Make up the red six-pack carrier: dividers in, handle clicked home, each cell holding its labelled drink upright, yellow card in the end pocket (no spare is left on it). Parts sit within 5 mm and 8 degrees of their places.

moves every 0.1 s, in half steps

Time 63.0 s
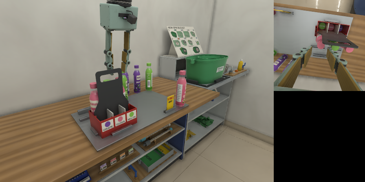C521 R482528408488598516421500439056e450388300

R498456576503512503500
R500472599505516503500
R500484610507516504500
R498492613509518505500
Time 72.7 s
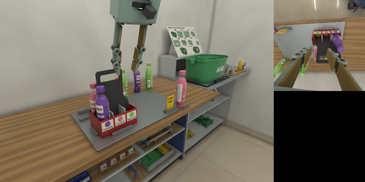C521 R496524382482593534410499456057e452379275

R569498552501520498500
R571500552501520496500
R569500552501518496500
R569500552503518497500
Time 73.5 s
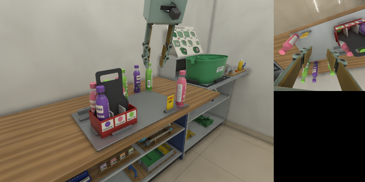C521 R523523402491593535402498479057e467388290

R568502554503518497500
R568502554503520497500
R566502553501520496500
R568504554501518496500
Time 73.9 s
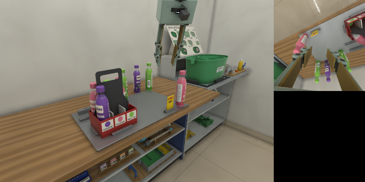C521 R539524414496593535400499493057e474395299

R568506556503518497500
R568508554503518497500
R568508554503518497500
R566512555503518497500
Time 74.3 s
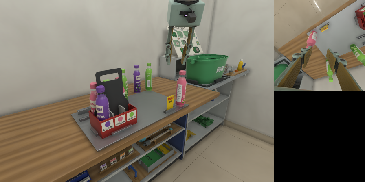C521 R551525424500594535400499504057e482404308

R565516553503518497500
R551524543503514497500
R536528528503510497500
R517518515
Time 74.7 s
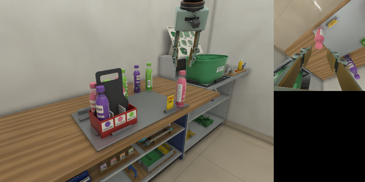C521 R562530433504594535401499514057e488412316

hold
R500500500502502499500
hold
R500502500
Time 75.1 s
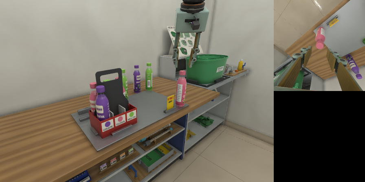C521 R563530433505593536401500515057e488412316

R498502499
R500514500
R501530498
R501542498
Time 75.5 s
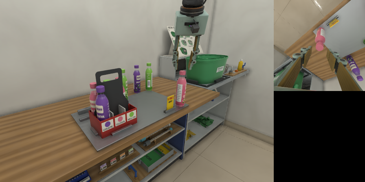C521 R563534433505593536401500515057e489413316

R501542498
R501538498
R501532498
R500518500
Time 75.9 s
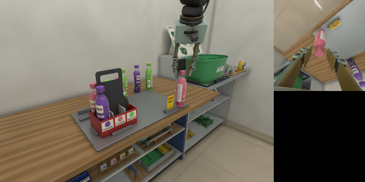C521 R563541433505593536401500515057e490415318

hold
hold
R500500500500500500469
R500500500
hold
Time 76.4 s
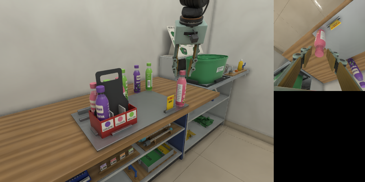C521 R563542433505593536401500515056e490415318

hold
hold
hold
R500496500
R500480500500500500494
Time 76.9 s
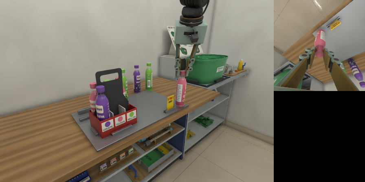C521 R563542433505593536401500515029e490415318

R496458501
R474438505501494498500
R448434507501488498500
R423440502501482498500
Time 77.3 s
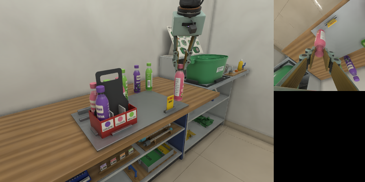C521 R558531434504593536401500511029e486411316

R408450490500476500500
R400458471499472502500
R405464454499472504500
R411470439499472504500
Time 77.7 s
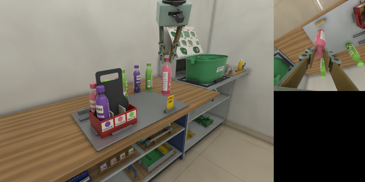C521 R541524430500593537400502496029e475401308

R415474430497472503500
R417476424497472503500
R420476420497472503500
R422478419497474503500
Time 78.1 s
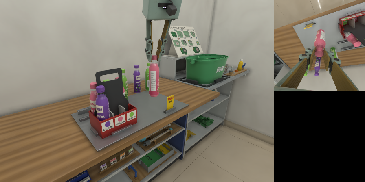C521 R523519416493592537403502477029e466390295

R423480417495474503500
R422482419495474503500
R422482421495472503500
R419484422497472503500
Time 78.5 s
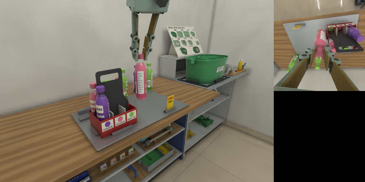C521 R508515399487593535408502460029e457382282

R416486428497472503500
R413492439495474503500
R414498450496474501500
R434510470498480501500
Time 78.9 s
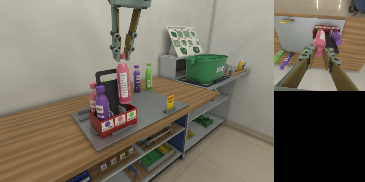C521 R488513384480593531418502442029e447377272

R457518482499488504500
R483516495497494503500
hold
R500498500
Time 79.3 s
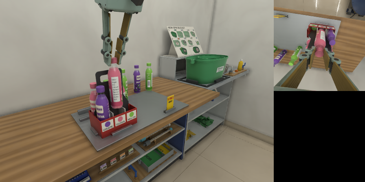C521 R482516382478593528422500438029e446377272

hold
hold
hold
R495514503
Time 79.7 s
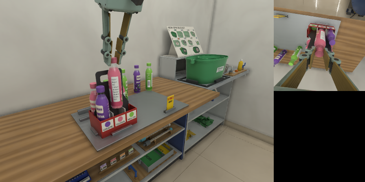C521 R482516382478593529422500438029e446377272

R492530506
R493546504
R498548501
R500558500
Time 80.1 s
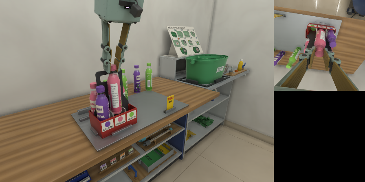C521 R481522383478593529422500438029e448379276

R500566500499500502500
R501564498
R501558498
R501540498
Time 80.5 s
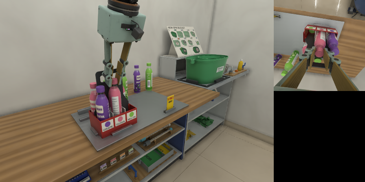C521 R481537383477593529422500438029e453382283

R500526500
R501510498
R500502500500500500512
hold
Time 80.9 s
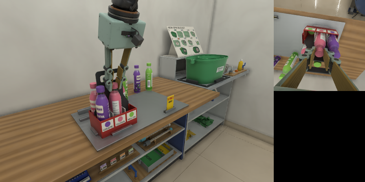C521 R481541383477593529422500438029e454383285

R500502500
hold
hold
hold
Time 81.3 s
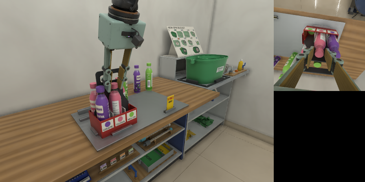C521 R481541383477593529422500438042e454383285

hold
hold
hold
R500478500
R502456501500500500515
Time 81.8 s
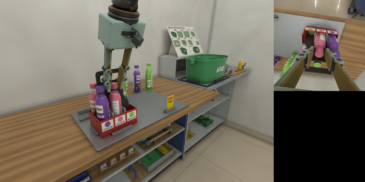C521 R481540383477593529422500438042e454382284

R507432498501502498500
R515424498500504500500
R528420503500506500500
R538430519498510499500
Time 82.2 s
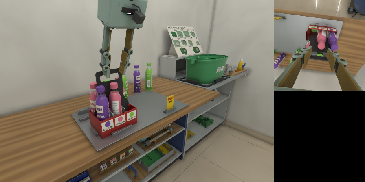C521 R484524383478593530420501440057e449379276

R532446552498516501500
R517460581499520502500
R505480603500522500500
R497494611501522498500
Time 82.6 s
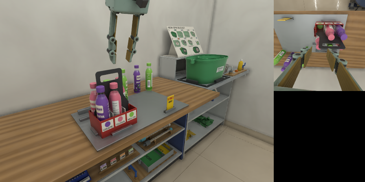C521 R489516394481593531414499449057e450381282

R492504616502522499500
R488510615502520499500
R486516614504520499500
R483522616504520499500
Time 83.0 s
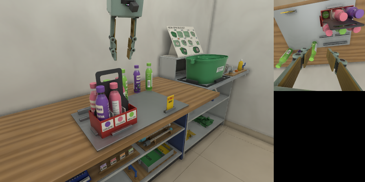C521 R487516417486594531408499462057e451387297

R484526612504520499500
R483530609504518499500
R485538604504516499500
R485544595504516499500
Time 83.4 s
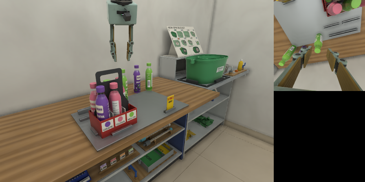C521 R484522442491594532403500475057e452396313

R488546569506512500500
R491540541506508500500
R498526516
R498512506
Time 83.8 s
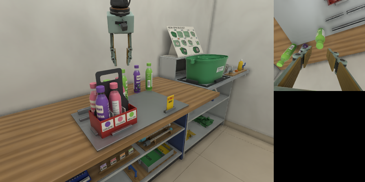C521 R482530452494594534402500481057e452402322

hold
hold
R500516500
R501530498
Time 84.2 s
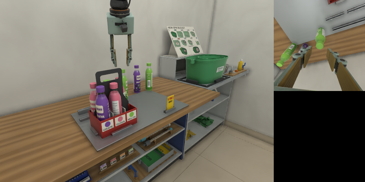C521 R482531452494594535402500482057e452402322

R500542500
R500544500
R500540500
R500532500
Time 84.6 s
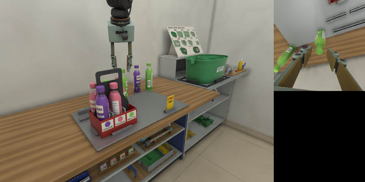C521 R482540452494594535402500481057e453404325

R501516498
hold
hold
R500498500500500500469
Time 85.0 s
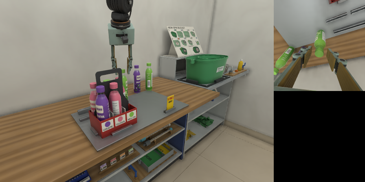C521 R482542452494593535402500481057e453405325

hold
hold
hold
hold
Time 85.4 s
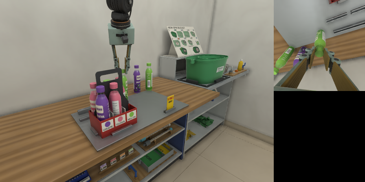C521 R482541452494593535402500481030e453405325

hold
R500498500
R500480500500500500494
R501458496
R509432482500496500500
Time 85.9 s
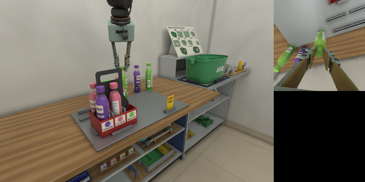C521 R482536451494594535402500481029e453403324

R521420462500492500500
R533424440500488500500
R541436424502484501500
R544448414500482500500
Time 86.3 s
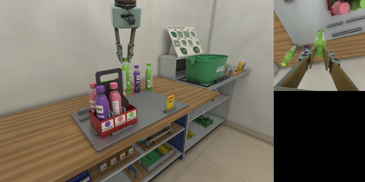C521 R489522439490593535404501472029e454396312

R545456409498482501500
R544462406496482501500
R544468404498480499500
R539470401498480499500
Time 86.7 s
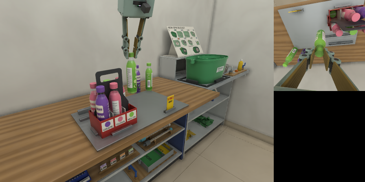C521 R498515419485593534409501459029e457389298

R535474400496478499500
R522480396496476499500
R507484398496476499500
R480496412496478499500
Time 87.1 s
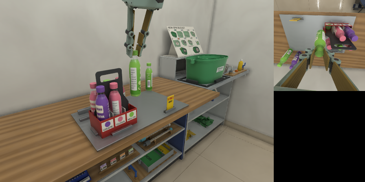C521 R501511399481593532416501445029e457384285

R460506433496480499500
R457520461496484501500
R467526483496490501500
R486520498
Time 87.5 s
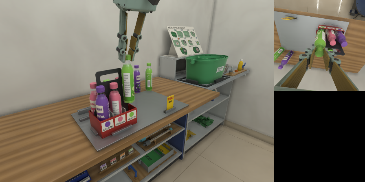C521 R494515391478594528422501438029e453381280

R494508498
hold
hold
R495514503
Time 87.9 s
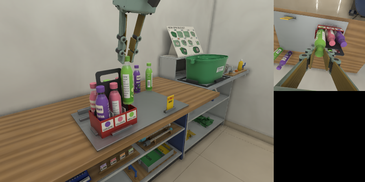C521 R494516391478594528422500438029e454381281

R490530506
R490544506
R496548501
R501558498
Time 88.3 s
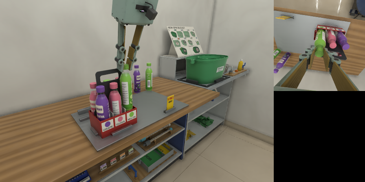C521 R492525392478593528422500438029e455383285

R501566498
R500564500
R500556500
R501540498
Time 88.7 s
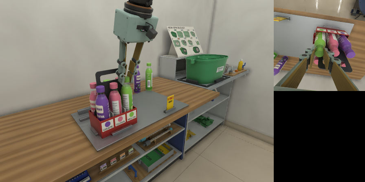C521 R492538392478593528422500438029e459386290

R501526498
R501510498
R500502500500500500512
hold
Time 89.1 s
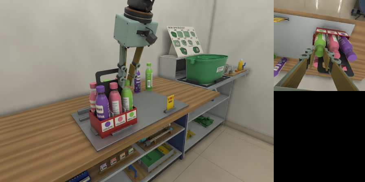C521 R492541392478593528422500438029e460387292

hold
hold
hold
hold
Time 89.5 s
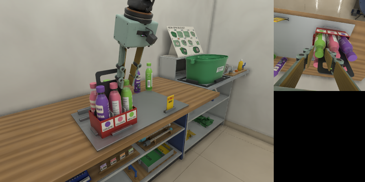C521 R492541392478593528422500438042e460387292

hold
R500480500
R500458500500500500529
R506440500
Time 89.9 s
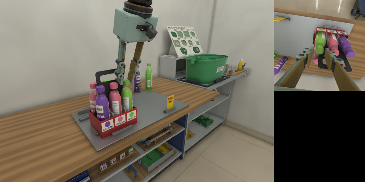C521 R492535392478593528422500438042e459386290

R518440503
R541456509498500499500
R566478518
R587508532498500499500
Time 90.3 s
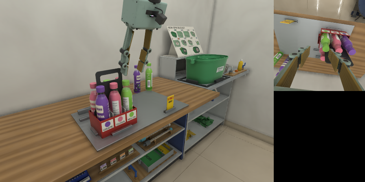C521 R502527395479594527422500438071e460386289

R597526539496500499500
R598538545
R596546544499500498500
R592550543499500496500
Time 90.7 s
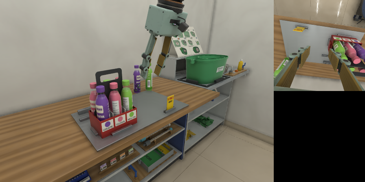C521 R522535403478595524422498437071e474396300

R590556543
R588560542502502494500
R585564539502502494500
R576568539
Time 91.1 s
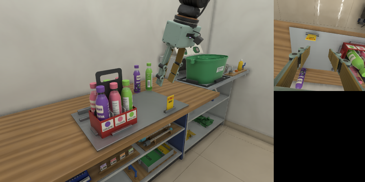C521 R539547412480595522422498437071e488409312

R569572535501502496500
R548564523
R524550513502502494500
R507526504
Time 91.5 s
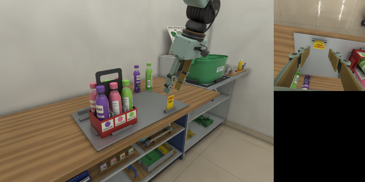C521 R548558416481596522422499437071e497420319

R501512502
hold
hold
R499516498502500501500
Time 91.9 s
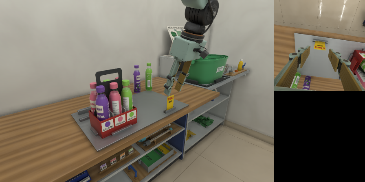C521 R548559416482596523422500438071e496420319

R499530496503500503500
R501542498
R500542500
R500538500
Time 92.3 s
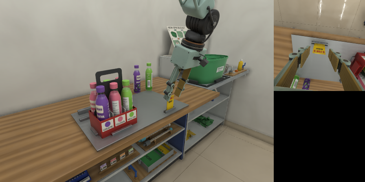C521 R548567416480595524422500438071e499422320

R500532500
R500518500
hold
hold
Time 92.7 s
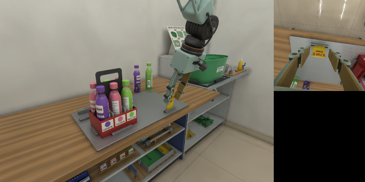C521 R548571416481595524422500438071e500424322

R500500500500500500477
R500500500
hold
hold
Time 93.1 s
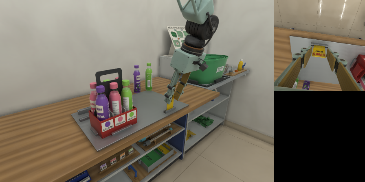C521 R548570416480595524422500438050e500424322

hold
hold
R500498500
R500480500500500500497
R500458500
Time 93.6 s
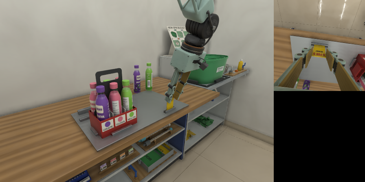C521 R548568416480595524422500438049e499424321

R496442499500496500500
R490444497500490500500
R478454496500478500500
R468466496500470500500
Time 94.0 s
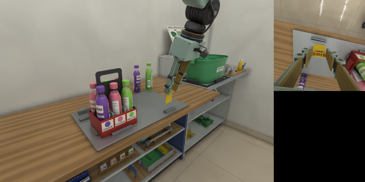C521 R545557415479595523429501430049e496419318

R460478495498464499500
R456482492498462501500
R458482493499462502500
R460486493499462502500
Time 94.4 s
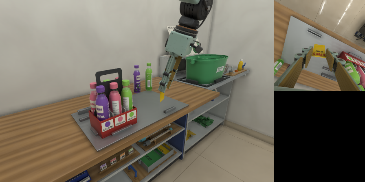C521 R536554413474595516449501414049e493417319

R458486495500460500500
R457488497500460500500
R458490495499462502500
R458490493498462501500
